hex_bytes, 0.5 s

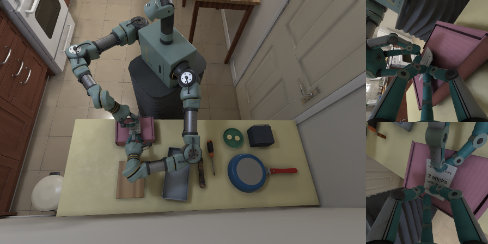R -165 980 420, 51 86 -6, -85 51 11, 12, tips 0 -14 147, 12 7 146, -12 7 147. L -160 991 353, -12 40 91, 87 48 -10, 0, tips 0 6 146, 7 -5 147, -7 -3 145. Base. Camera 1079, 9 91 40, 99 -10 0

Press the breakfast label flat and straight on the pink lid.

800800800800800800EA38008008008008008008008008008097F37F5800800800FFF800800800800800800800800800800800800
